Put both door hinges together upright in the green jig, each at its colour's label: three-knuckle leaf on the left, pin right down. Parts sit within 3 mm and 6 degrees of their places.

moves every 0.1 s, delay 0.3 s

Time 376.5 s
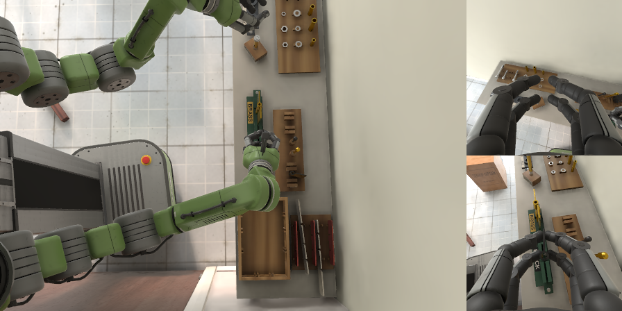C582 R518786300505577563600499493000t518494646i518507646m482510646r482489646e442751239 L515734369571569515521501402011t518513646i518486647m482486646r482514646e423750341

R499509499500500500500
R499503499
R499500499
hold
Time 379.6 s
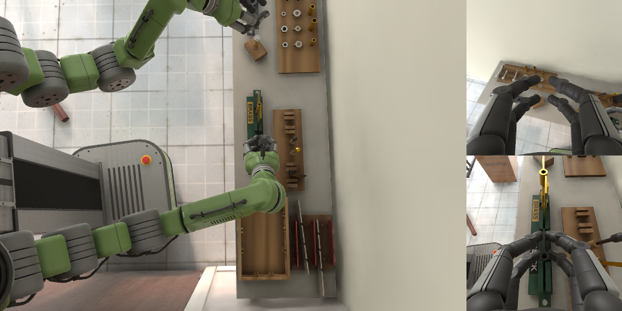C582 R518800300500577564600499501000t518494646i518506646m482510646r482489646e443752239 L515734369571569515521501402011t518513646i518486647m482486646r482514646e423750341

R499501500
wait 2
Rt500513494i500480489m500479490r500520491
Rt500504498i500493497m500492497r500507497
Rt500499500i500501500m500501500r500499500
Rt500499500i500501500m500501500r500499500
Rt500499500i500502500m500502500r500499500
Rt500498500i500502500m500502500r500498500
Rt500493500i500507500m500505500r500495500
Rt500491500i500509500m500506500r500493500
Ri500507500m500504500r500496500
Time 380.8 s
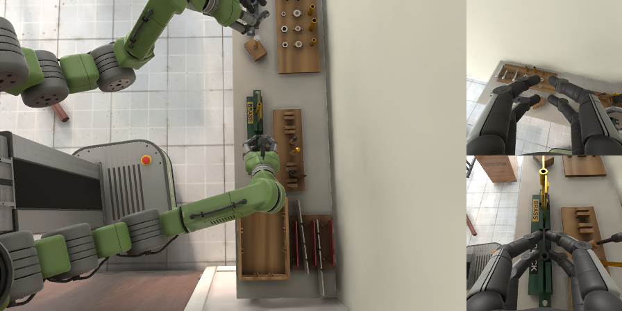C582 R518800300500577564600499501002t518491646i518509646m482513647r482487647e443752240 L515734369571569515521501402011t518513646i518486647m482486646r482514646e423750341

Rr500499500
R499498499
R499491499
R499482500
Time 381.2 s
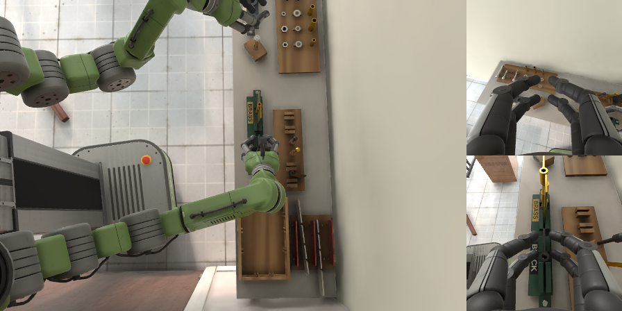C582 R518800300500577564600499501018t518483646i518517646m482518647r482481647e443752240 L515734369571569515521501402011t518513646i518486647m482486646r482514646e423750341

R499470500500501500500
R500463499500503500500
R502467498500508500500
R506475497500514500500
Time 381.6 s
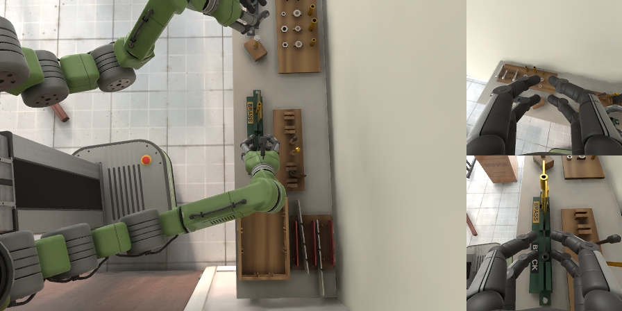C582 R518795300500577564600499501020t518482646i518518646m482518647r482482647e443751240 L515734369571569515521501402011t518513646i518486647m482486646r482514646e423750341

R509487495501517500500
R511495495501518499500
R511499495501519499500
R511499495501519500500
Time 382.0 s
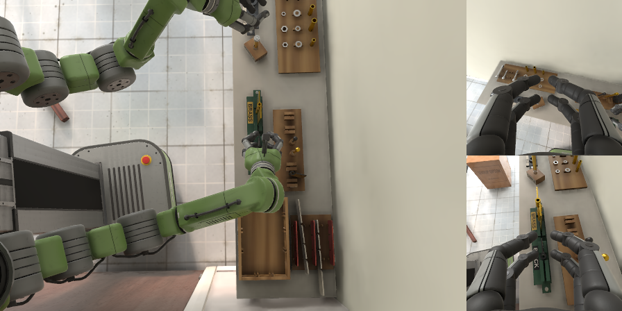C582 R520783299510577563599499486020t518482646i518518646m482518647r482482647e440751239 L515734369571569515521501402011t518513646i518486647m482486646r482514646e423750341

R511499495501519500500
R512500495501519499500
R512500494501519499500
R511500494501519499500
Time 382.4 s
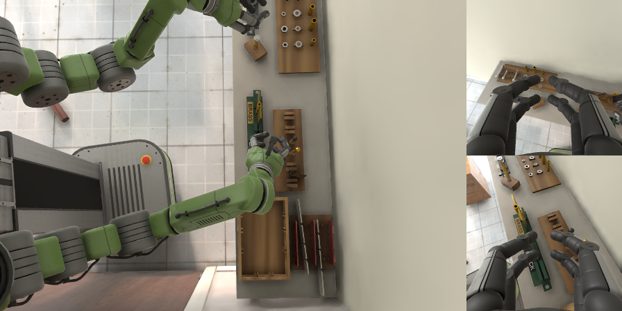C582 R526782297527576559591499459020t518482646i518518646m482518647r482482647e436753239 L515734369571569515521501402011t518513646i518486647m482486646r482514646e423750341

R511498495500519499500
R512499495500519499500
R512499495501519499500
R511500496501519500500
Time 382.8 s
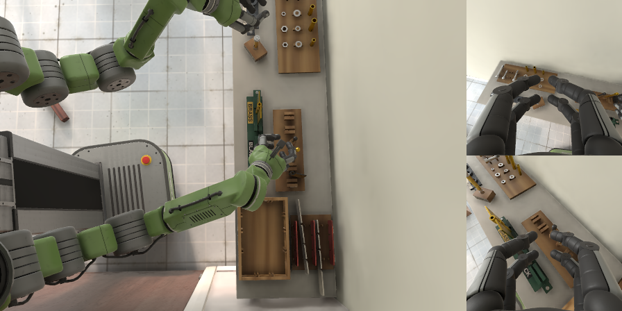C582 R532783294543575550576499435020t518482646i518518646m482518647r482482647e433754240 L515734369571569515521501402011t518513646i518486647m482486646r482514646e423750341

R510499496501518500500
R507499497500517499500
R504499498500512499500
hold
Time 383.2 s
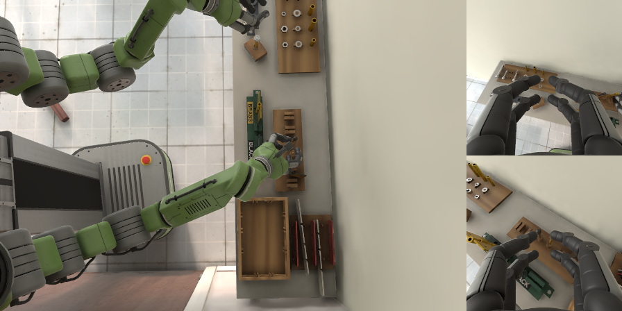C582 R538783292555575536555500416020t518482646i518518646m482518647r482482647e433754242 L515734369571569515521501402011t518513646i518486647m482486646r482514646e423750341

hold
R499499499500501500500
hold
hold
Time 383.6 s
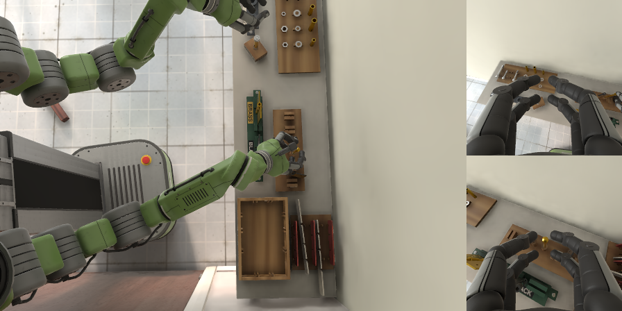C582 R540783292560575528543500410020t518482646i518518646m482518647r482482647e433754243 L515734369571569515521501402011t518513646i518486647m482486646r482514646e423750341

hold
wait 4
R500501498
R500504498
R500511498
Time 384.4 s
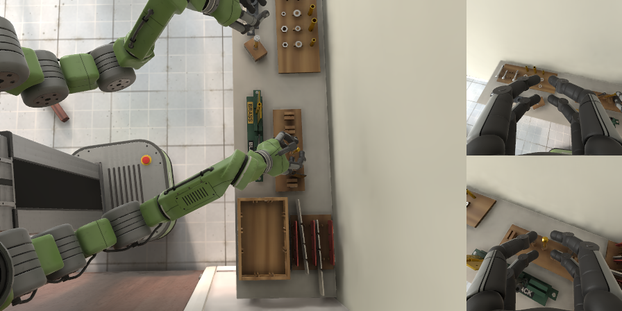C582 R540782292560575528542500409020t518482646i518518646m482518647r482482647e433754243 L515734369571569515521501402011t518513646i518486647m482486646r482514646e423750341

R499516498
R499514499
R499509499
hold
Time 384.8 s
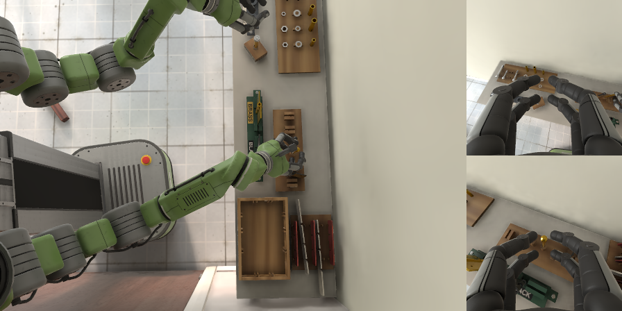C582 R540787291560575528542500409020t518482646i518518646m482518647r482482647e433755243 L515734369571569515521501402011t518513646i518486647m482486646r482514646e423750341

hold
hold
Rt500504500i500496500m500494500r500505500
hold
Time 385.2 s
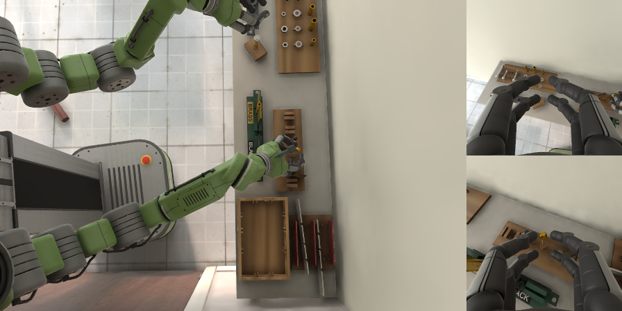C582 R540789291560575528542500409020t518482646i518518646m482518647r482482647e432755243 L515734369571569515521501402011t518513646i518486647m482486646r482514646e423750341

Rr500505500
Rt500504501i500496501m500494500r500505500
Rt500504501i500496501m500494500r500505500
Rt500505500i500495500m500494500r500505500
Rt500500499i500499500m500494500r500505500
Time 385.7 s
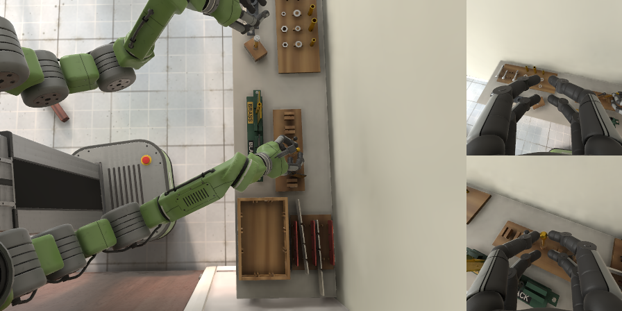C582 R540789291560575528542500409011t518486646i518514646m482512647r482488647e432755243 L515734369571569515521501402011t518513646i518486647m482486646r482514646e423750341

Rt500499499i500500499r500505500
Rt500506498i500491497m500494497r500505498
Rt500512496i500485494m500489493r500511494
Rt500515495i500481492m500484491r500516491
